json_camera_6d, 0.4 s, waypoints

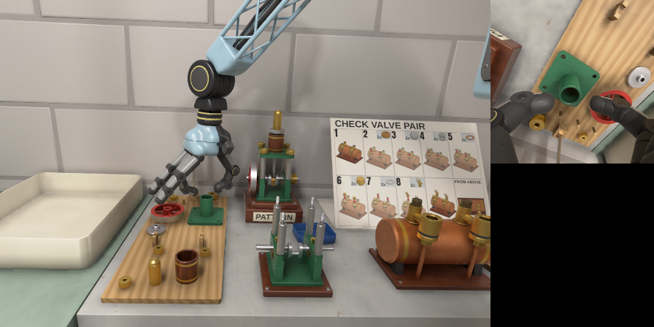R -100 74 752, -8 96 27, -85 7 -53, 45, tips 0 -35 158, 30 124 157, 0 33 160, -30 125 157. Base. Camera 376, 4 -96 -29
{"arm": {"position": [-0.100, 0.074, 0.752], "rotation": [0.526, 0.270, -0.806, -0.846, 0.074, -0.528], "gripper": 0.045, "thumb": [0.000, -0.035, 0.158], "index": [0.030, 0.124, 0.157], "middle": [0.000, 0.033, 0.160], "ring": [-0.030, 0.125, 0.157]}, "base": [0.000, 0.000, 0.000]}

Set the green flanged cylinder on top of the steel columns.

{"arm": {"position": [-0.100, 0.084, 0.756], "rotation": [0.527, 0.274, -0.805, -0.846, 0.075, -0.528], "gripper": 0.045, "thumb": [0.000, -0.036, 0.158], "index": [0.030, 0.124, 0.157], "middle": [0.000, 0.033, 0.160], "ring": [-0.030, 0.125, 0.157]}, "base": [0.000, 0.000, 0.000]}
